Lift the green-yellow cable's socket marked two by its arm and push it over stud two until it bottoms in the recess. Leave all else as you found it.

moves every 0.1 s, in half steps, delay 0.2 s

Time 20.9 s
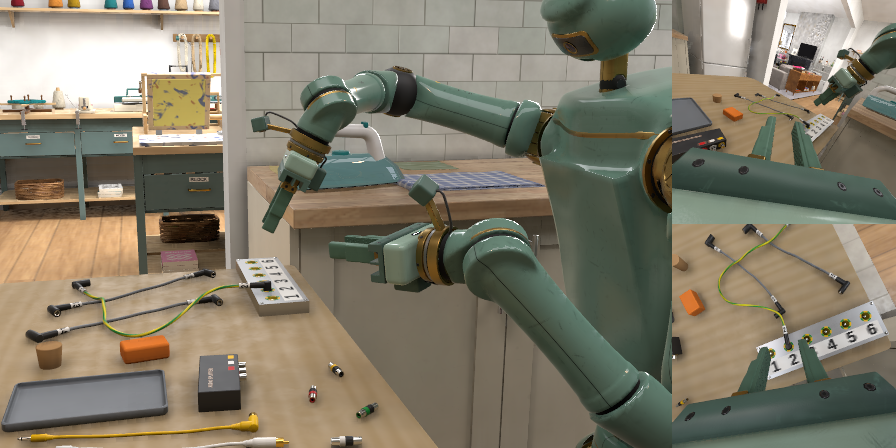C512 R472566550455589496492501600040e533513613 L501559486420508559559494580024e600605439

hold
hold
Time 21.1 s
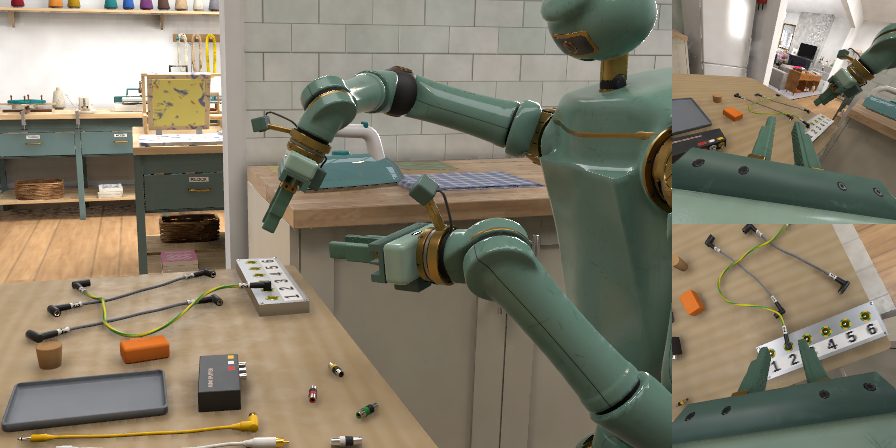C512 R472565550455589496492501600040e533513613 L501559486420508559559494580024e600605439

hold
hold
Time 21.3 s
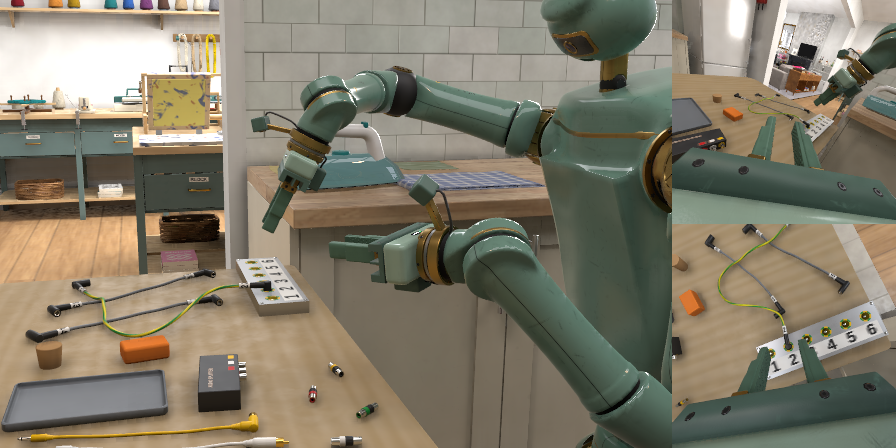C512 R472566550455589496492501600040e533513613 L501559486420508559559494580024e600605439

done
